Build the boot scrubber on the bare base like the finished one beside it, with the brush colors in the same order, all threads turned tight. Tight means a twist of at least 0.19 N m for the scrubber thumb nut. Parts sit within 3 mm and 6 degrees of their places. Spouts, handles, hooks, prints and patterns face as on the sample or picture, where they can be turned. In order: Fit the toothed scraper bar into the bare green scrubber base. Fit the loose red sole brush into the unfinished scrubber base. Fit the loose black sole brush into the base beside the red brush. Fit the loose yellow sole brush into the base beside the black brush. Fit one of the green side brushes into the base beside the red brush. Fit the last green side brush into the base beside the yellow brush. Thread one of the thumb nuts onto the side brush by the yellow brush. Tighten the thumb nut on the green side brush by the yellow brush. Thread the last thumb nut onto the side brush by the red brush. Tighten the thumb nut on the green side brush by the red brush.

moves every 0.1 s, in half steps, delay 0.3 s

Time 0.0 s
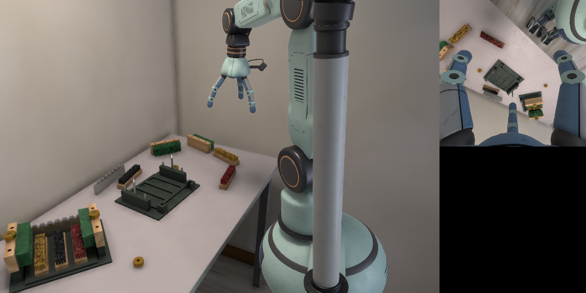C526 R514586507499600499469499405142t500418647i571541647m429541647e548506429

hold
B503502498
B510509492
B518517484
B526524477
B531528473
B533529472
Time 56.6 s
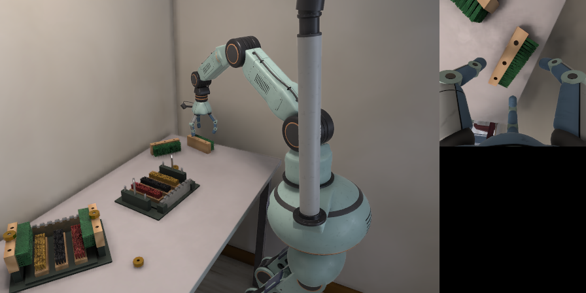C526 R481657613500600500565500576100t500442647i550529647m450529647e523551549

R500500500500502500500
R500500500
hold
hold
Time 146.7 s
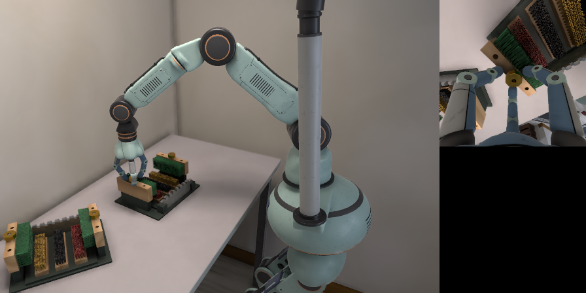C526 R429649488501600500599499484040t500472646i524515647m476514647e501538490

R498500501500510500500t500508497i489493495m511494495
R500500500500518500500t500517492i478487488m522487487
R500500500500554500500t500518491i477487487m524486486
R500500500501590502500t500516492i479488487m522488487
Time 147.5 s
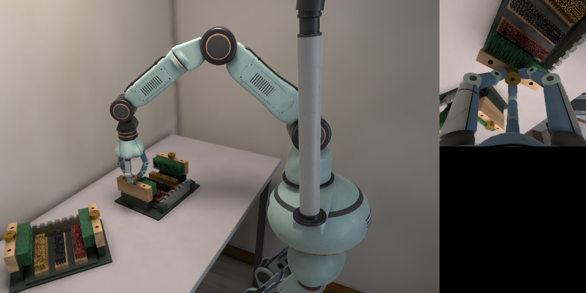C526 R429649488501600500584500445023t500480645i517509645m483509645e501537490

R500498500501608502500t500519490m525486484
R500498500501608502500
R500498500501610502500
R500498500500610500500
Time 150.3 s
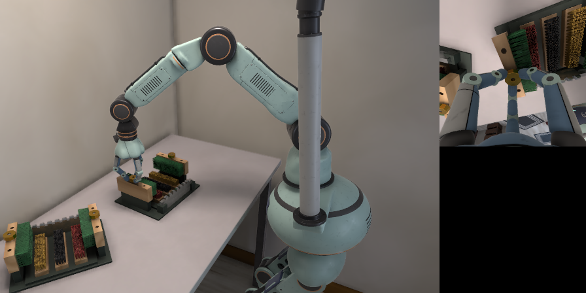C526 R429649488501600500598499522022t500481645i517510645m483509646e501537490

R500498500500494500500t500499500i501501500m499500500
R498500501500488500500t500497500i502501500m498501500
R500500500500474500500t500495500i504502500m496502500
R500500500500442500500t500494500i505502500m495504500
R500500500500408500500t500496501i505502501m495504500
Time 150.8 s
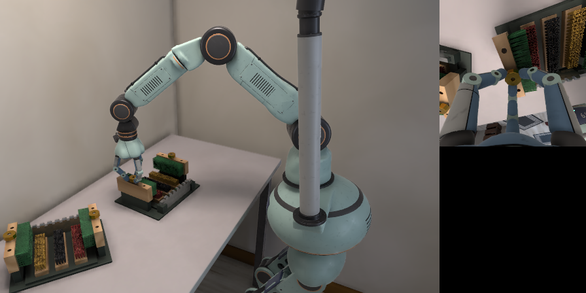C526 R429649488501600500597499523025t500480646i518511646m482510646e501537490

R500500500499392498500t500497501
R501500502499390498500
R501500502500392500500
R500500500500390500500
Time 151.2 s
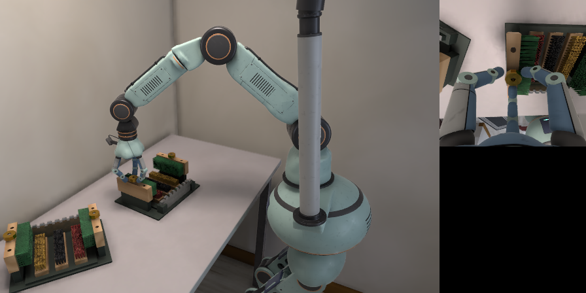C526 R429649488500600500579500561037t500474646i523513646m477513646e501537490

R500500500499390498500m501500500
R500500500499390498500
R500500500499390498500
R500500500499390498500
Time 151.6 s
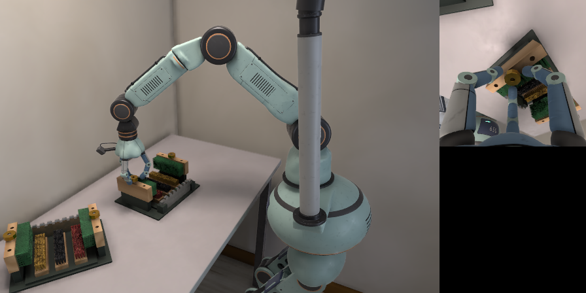C526 R429648488500600500509500600040t500472647i524514647m475514646e501537490

R500500500500390500500
R500500500500392500500
R500500500499390498500
R500500500499390498500
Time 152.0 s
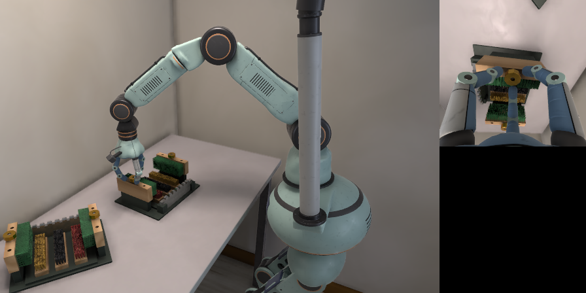C526 R429649488501600500432501573040t500472647i524514647m476514646e501537490

R500500500499392498500
R500500500499392498500
R500500500500390500500
R500500500500390500500
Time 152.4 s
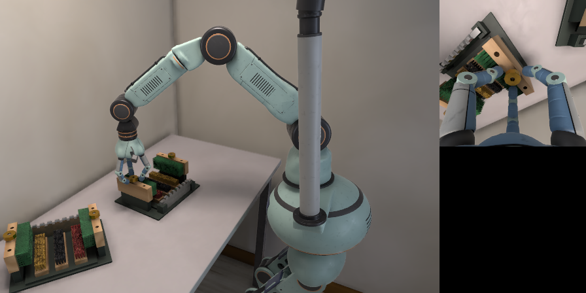C526 R429649488501600500400501499040t500472647i524514647m476514646e501537490

R500500500499390498500
R500500500499392498500
R500500500500390500500
R500500500500388500500
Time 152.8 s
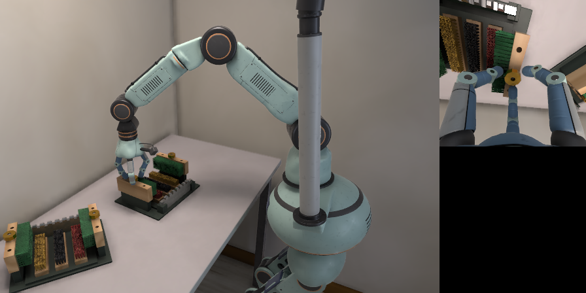C526 R429649488500600500433500426040t500472647i524514647m476514646e501537490

R500500500499390498500
R500500500499390498500
R500500500500392500500
R500500500500390500500
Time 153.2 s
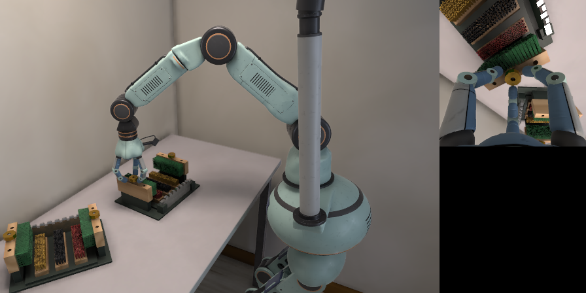C526 R429649488501600500520500402040t500472647i524514647m476514646e501537490

R500500500500390500500
R500500500500398500500
R500500500500436500500
R500500500500480500500
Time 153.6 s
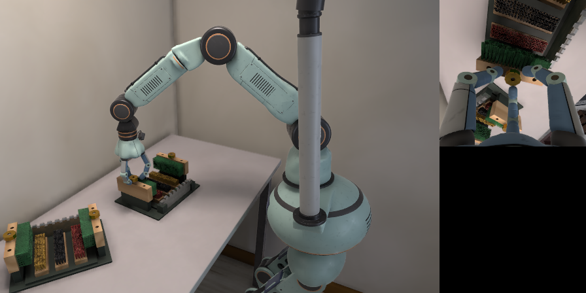C526 R429649488501600500580499440040t500472647i524514647m476514646e501537490

hold
hold
hold
Rt500505500i495498500m503498500
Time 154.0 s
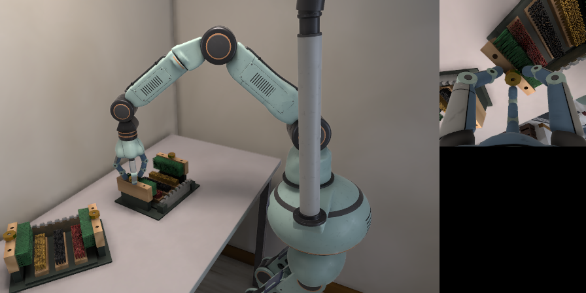C526 R429649488500600500599500484040t500472647i524514647m476514646e501537490

R499500498500502500500
R499500498500504500500t500505500i495498500m503498500
R500500500500506500500t500505500i496497500m503498500
R500500500500508500500t500503500i500499500m503498501
R500500500500518500500t500502500m503498500
R500500500500554500500t500504498i493496497m504498498
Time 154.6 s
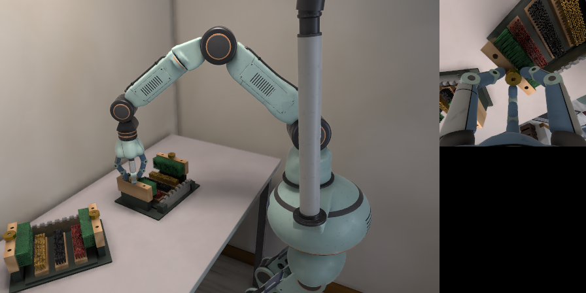C526 R429649488500600500598500483031t500477647i520512647m479513646e501537490

R500500500500590500500t500509496i486493494m509494495
R500500500500606500500
R500498500501610502500t500509496i486493493m509494495
R499498498501608502500t500510495i485492492m511493494
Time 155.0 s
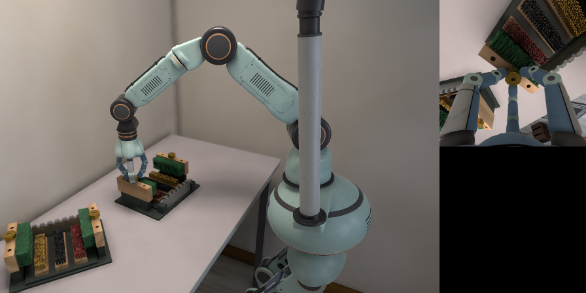C526 R429649488500600500593500462027t500480647i520511647m482511646e501537490

R499498498501612502500t500511495i483491492m513492494
R499498498500610500500t500513494i481491490m514491492
R499498498500610500500t500516492i478489488m517489490
R500498500501612502500i479489488m516490490
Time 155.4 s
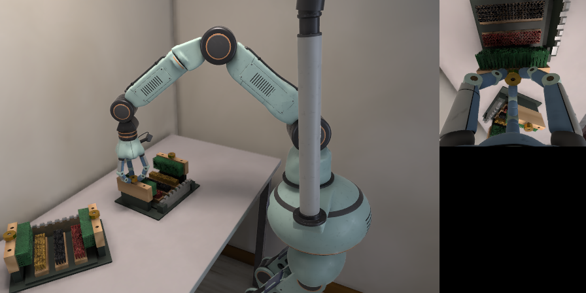C526 R429649488501600500536500407024t500481646i518510646m483510645e501537490

R500498500501610502500i480489489m516490491
R499498498501610502500t500515493i481489489m516491491
R499498498501610502500
R500498500501610502500
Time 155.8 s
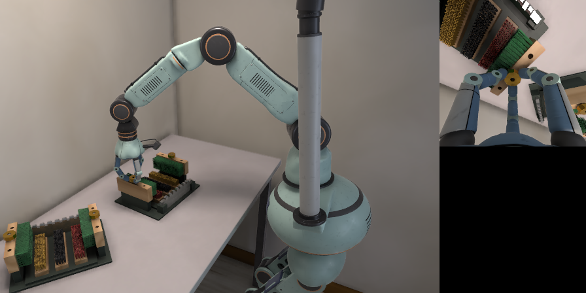C526 R429649488501600500447501415023t500481646i517510646m483510645e501537490

R500498500501612502500
R500498500501612502500
R500498500499608503500i481490490m515491492
R500498500499610503500
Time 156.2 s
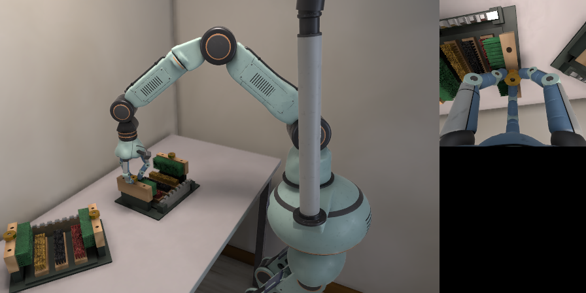C526 R429649488501600501401501483023t500481646i517510646m483510645e501537490

R500498500500610500500
R500498500500610500500i482489490
R500498500501608502500t500514494m515491492
R500498500501610502500t500513494i483489491m514491492
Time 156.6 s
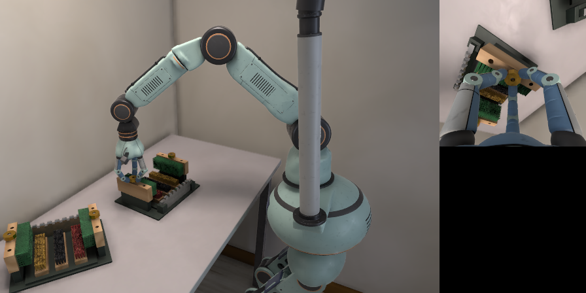C526 R429649488500600500415500553023t500481646i517510646m483510646e501537490

R500498500500608500500i483490491
R500498500500612500500
R500498500503612501500t500512494i484490491m513491493
R500498500503612501500m513492493
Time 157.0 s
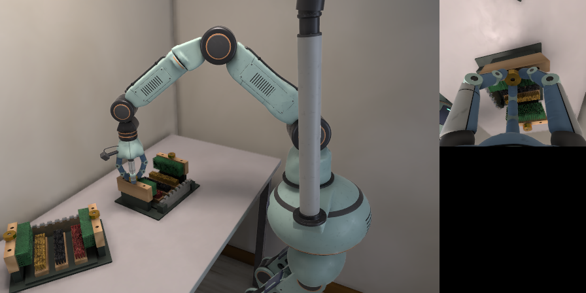C526 R429649488500600500481500598023t500481646i517510646m483510646e501537490

R500498500501610502500
R500498500501610502500
R500498500500602500500
R499498498500562500500t500513494i483490491m514491493
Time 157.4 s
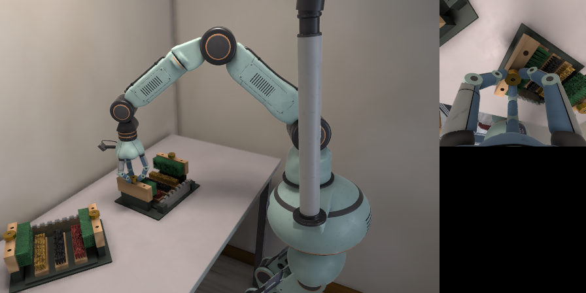C526 R429649488501600500560499580024t500481646i517510646m482510646e501537490

R500498500500524500500
hold
hold
hold
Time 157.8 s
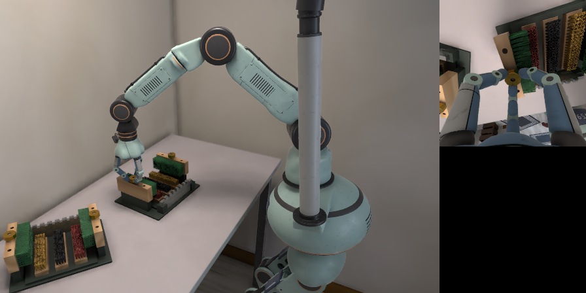C526 R429649488501600500597499524023t500481646i517510646m483510646e501537490

hold
R499498498t500512494i484490491m513491493
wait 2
R499496498500498500500t500506498i492495496m506496497
R499496498500494500500t500500501i499500500m501500500
R500498500500488500500t500498500i502501500m498501500
R500498500500476500500t500496500i503501500m497502500
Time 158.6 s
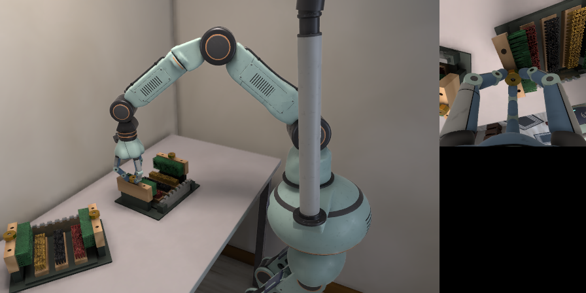C526 R429649488501600500597499522024t500481646i518510646m483510646e501538490

R500498500500442500500t500493499i505502499m495503499
R500500500500408500500t500494500m495502500
R502502499499396498500
R502500499499392498500t500498501
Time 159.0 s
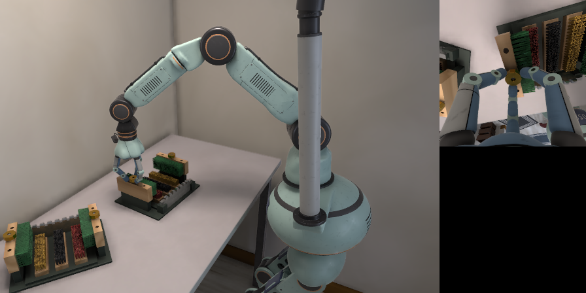C526 R429649488501600500595499532029t500479646i520512647m480512646e501537490

R500500500499390498500
R500500500499390498500
R500500500499390498500
R500500500499390498500
